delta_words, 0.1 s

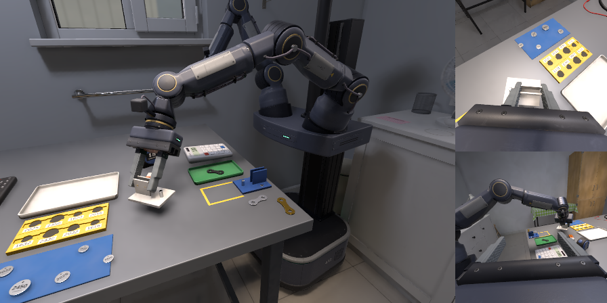R -44 87 890, 23 7 -97, -97 4 -23, 110. L -188 256 425, -22 79 -57, -93 0 36, 40. Camera 312, -1 40 92, 100 2 0

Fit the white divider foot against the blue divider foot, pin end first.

R right 0 tipaway 0 L right 32 up 7 away 7 ccw 9 close 40
